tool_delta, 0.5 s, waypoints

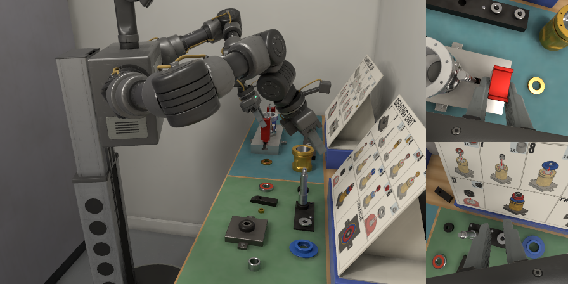R 246 364 848, 53 84 10, 19 0 -98, 19. L 181 486 1381, 48 87 -13, -25 0 -97, 22. Base. Camera 608, -1 37 93, 100 4 0

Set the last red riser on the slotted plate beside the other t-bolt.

R500500500 L497500505500500500478 B500500500
